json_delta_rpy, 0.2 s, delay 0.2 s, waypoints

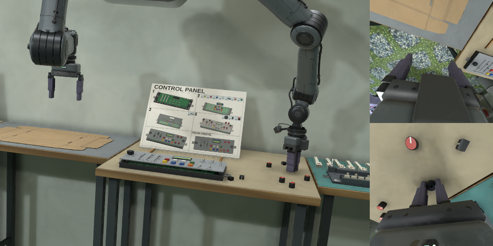R 279 -568 16, 0 -1 -100, 79 -61 1, 23. L 253 300 215, 0 0 -100, 0 -100 0, 94. Base. Camera -1247 -235 401, 99 5 -16, 7 -99 8

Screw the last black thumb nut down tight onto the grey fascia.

{"right": {"position": {"x": -0.7, "y": 10.0, "z": 30.0}, "rotation": {"roll": 0.4, "pitch": 0.3, "yaw": 0.0}, "grip": 0.01}}
